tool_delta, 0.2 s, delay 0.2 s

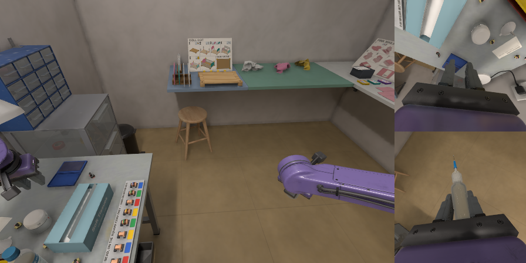R 335 522 385, 44 80 42, 70 -1 -72, 34. L -510 476 367, -14 94 31, -90 1 -45, 27. Base. Camera 669, 0 60 80, 100 0 0

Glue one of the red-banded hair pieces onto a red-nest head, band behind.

R500501500500500500499 L487509498500500502500 B500500500
